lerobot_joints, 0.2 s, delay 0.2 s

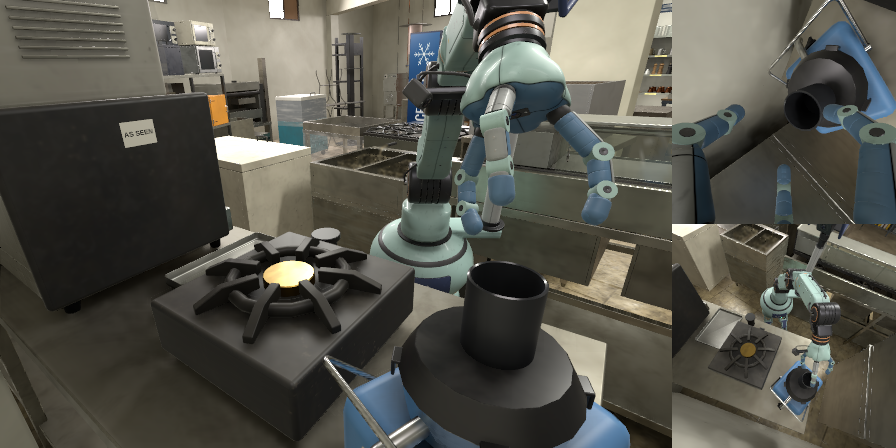R joints 3 28 36 0 69 -149, 697 -30 344, 59 -3 -80, -67 54 -51, 99, tips 0 -57 147, 50 29 147, -50 29 147. Torso joints 204. Camera 1017 -158 462, -92 -10 -39, -9 99 -3
{"j1.pos": 2.6, "j2.pos": 28.2, "j3.pos": 36.1, "j4.pos": 0.3, "j5.pos": 69.0, "j6.pos": -149.1, "grip.pos": 69, "thumb_x.pos": 0.0, "thumb_y.pos": -57.4, "thumb_z.pos": 146.7, "index_x.pos": 49.7, "index_y.pos": 28.5, "index_z.pos": 146.7, "middle_x.pos": -49.7, "middle_y.pos": 28.6, "middle_z.pos": 146.7, "t1.pos": 204.2}

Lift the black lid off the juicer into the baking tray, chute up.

{"j1.pos": 2.8, "j2.pos": 27.2, "j3.pos": 43.0, "j4.pos": 0.5, "j5.pos": 63.0, "j6.pos": -149.4, "grip.pos": 70, "thumb_x.pos": 0.0, "thumb_y.pos": -58.2, "thumb_z.pos": 146.4, "index_x.pos": 49.9, "index_y.pos": 28.7, "index_z.pos": 146.7, "middle_x.pos": -49.9, "middle_y.pos": 28.7, "middle_z.pos": 146.7, "t1.pos": 204.2}
